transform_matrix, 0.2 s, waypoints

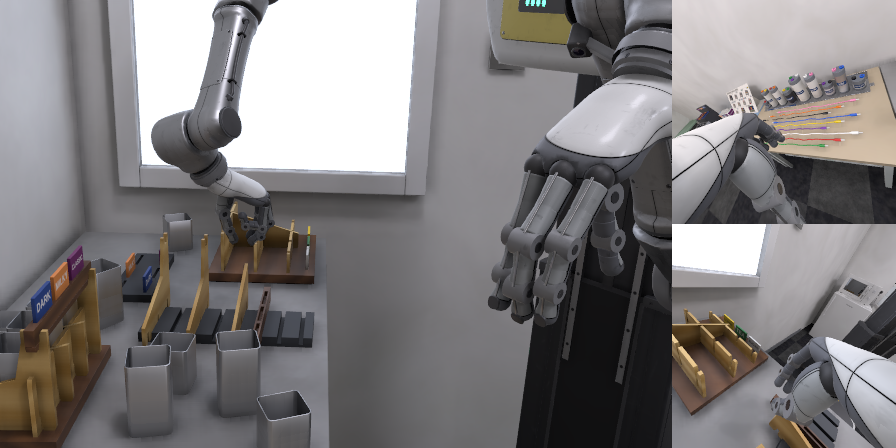R 217 -555 140, -9 -20 -98, -93 37 1, 15, tips 16 35 134, 25 66 135, 7 66 135, -11 44 71. L 445 199 372, 0 0 -100, -100 0 0, 104, tips 9 10 133, 25 -112 135, 6 -113 135, -11 -113 131. Base. Camera 883 438 560, -63 -71 -31, -75 66 4
right matrix: -0.359 -0.929 -0.089 0.217 -0.908 0.370 -0.196 -0.555 0.215 0.011 -0.977 0.140; gripper: 0.015; thumb: 0.016 0.035 0.134; index: 0.025 0.066 0.135; middle: 0.007 0.066 0.135; ring: -0.011 0.044 0.071
left matrix: 0.000 -1.000 -0.002 0.445 -1.000 0.000 0.002 0.199 -0.002 0.002 -1.000 0.372; gripper: 0.104; thumb: 0.009 0.010 0.133; index: 0.025 -0.112 0.135; middle: 0.006 -0.113 0.135; ring: -0.011 -0.113 0.131
base: 0.000 0.000 0.000

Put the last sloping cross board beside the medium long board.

right matrix: -0.498 -0.860 -0.114 0.238 -0.842 0.511 -0.173 -0.527 0.206 0.010 -0.978 0.132
left matrix: 0.000 -1.000 -0.003 0.445 -1.000 0.000 0.001 0.199 -0.001 0.003 -1.000 0.372
